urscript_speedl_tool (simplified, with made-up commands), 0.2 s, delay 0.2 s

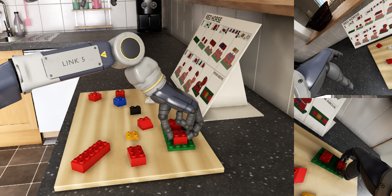R 67 315 566, 2 100 0, 100 -2 8, 25, tips 15 26 124, 23 66 125, 7 66 124, -10 43 56, -22 42 50. L -180 35 1069, 0 100 0, -92 0 -39, 96, tips 15 12 123, 21 -106 124, 4 -106 125, -13 -107 122, -28 -104 102. Base. Camera 1253, -1 36 93, 100 3 0

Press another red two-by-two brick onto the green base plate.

right: speedl(in_tool([0.003, 0.007, -0.030, 0.00, 0.00, 0.00]), a=5)
right: rq_move(221)
right: set_thumb([-0.015, -0.134, 0.040])
right: set_index([0.006, 0.067, 0.016])
right: set_middle([0.004, 0.062, 0.021])
right: set_ring([0.000, 0.000, 0.000])
right: set_little([0.000, 0.000, 0.000])
left: speedl(in_tool([0.005, -0.005, 0.002, 0.00, 0.00, 0.00]), a=5)
left: rq_move(0)
left: set_thumb([0.000, 0.000, 0.000])
left: set_index([0.000, 0.000, 0.000])
left: set_middle([0.000, 0.000, 0.000])
left: set_ring([0.000, 0.000, 0.000])
left: set_little([0.000, 0.000, 0.000])
set_base([0.000, 0.000, 0.00])
